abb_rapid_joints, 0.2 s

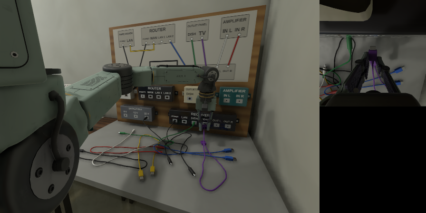R joints -21 102 94 76 -97 -85 -56, 835 -183 861, 13 0 -99, 0 -100 0, 20. Torso joints 609. Base. Camera 154 -213 1130, 90 35 -25, 35 -94 -2
MoveAbsJ [-20.8,102.4,93.9,76.4,-96.5,-85.0,-55.5], vmax, fine, tool0;
g_MoveTo 19.6;
Set_torso [608.6];
Set_base [0.0,0.0,0.0];

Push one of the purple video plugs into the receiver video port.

MoveAbsJ [-19.5,102.1,94.5,73.3,-96.3,-84.6,-53.9], vmax, fine, tool0;
g_MoveTo 10.2;
Set_base [-0.1,0.0,0.0];
